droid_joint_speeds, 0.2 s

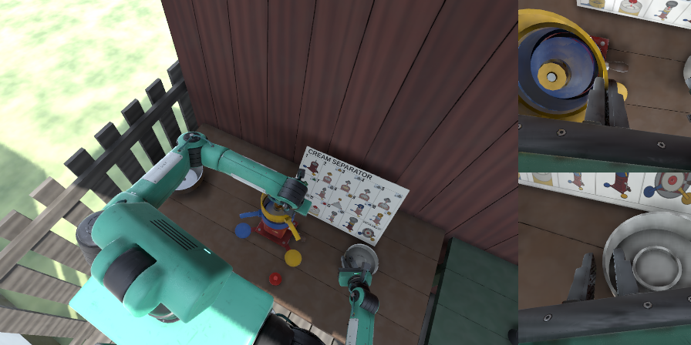R joints -16 32 -5 104 -123 34 -35, 506 -312 55, 70 41 -58, 50 -86 -1, 21. L joints 72 12 -86 105 -121 95 91, 504 -59 264, 24 0 -97, 1 -100 0, 2. Torso joints 726. Base. Camera 66 -189 1227, 45 28 -85, 51 -86 -2

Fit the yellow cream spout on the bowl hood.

[0.10, -0.06, -0.10, -0.18, 0.03, -0.07, -0.10, 0.81, -0.09, 0.01, -0.08, -0.04, -0.11, -0.09, -0.01, 1.00, 0.000, 0.000, 0.000, 0.00]
